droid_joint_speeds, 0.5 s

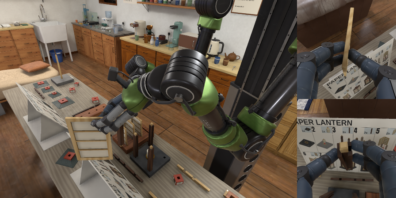R joints -1 0 119 56 -93 60, 555 -69 368, 67 35 -66, 49 -87 2, 16, tips 0 -18 145, 12 14 147, -12 15 146. L joints 0 21 120 50 -99 83, 645 117 519, 74 -18 -65, -26 -96 -3, 0, tips 0 9 145, 12 -9 146, -12 -8 146. Torso joints 779. Base. Camera 669 455 795, -34 -77 -54, -92 38 4

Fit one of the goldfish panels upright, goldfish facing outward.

[0.00, 0.00, 0.00, 0.00, 0.00, 0.00, 0.99, 0.000, 0.000, 0.000, 0.000, 0.000, 0.000, 0.000, 0.000, 0.000, 0.00, 0.00, -0.01, 0.00, 0.00, 0.00, 1.00, 0.000, 0.004, 0.002, 0.000, 0.000, 0.000, 0.000, 0.002, -0.003, 0.000, -0.026, -0.140, 0.179]
